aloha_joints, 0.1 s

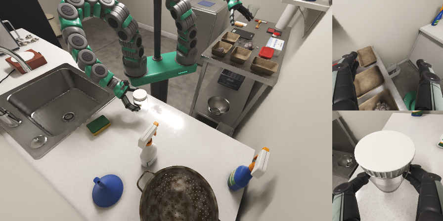R joints 46 5 28 34 -3 14 -13, 466 -310 59, 53 63 -57, 77 -64 0, 67, tips 0 -43 145, 12 41 147, -12 42 147. L joints 102 -7 27 33 8 22 4, 233 475 293, 84 9 -53, 5 -99 -10, 126, tips 0 75 145, 12 -74 147, -12 -74 147. Camera 996 -427 659, -56 29 -78, 41 91 5
[1.787, -0.131, 0.471, 0.572, 0.144, 0.384, 0.078, 1.00, 0.000, 0.075, 0.145, 0.012, -0.074, 0.147, -0.012, -0.074, 0.147, 0.795, 0.086, 0.495, 0.591, -0.046, 0.237, -0.234, 0.53, 0.000, -0.043, 0.145, 0.012, 0.041, 0.147, -0.012, 0.042, 0.147]

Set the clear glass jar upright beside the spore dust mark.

[1.787, -0.131, 0.471, 0.572, 0.144, 0.384, 0.078, 1.00, 0.000, 0.075, 0.145, 0.012, -0.074, 0.147, -0.012, -0.074, 0.147, 0.795, 0.086, 0.494, 0.591, -0.046, 0.237, -0.233, 0.55, 0.000, -0.045, 0.145, 0.012, 0.042, 0.147, -0.012, 0.043, 0.147]
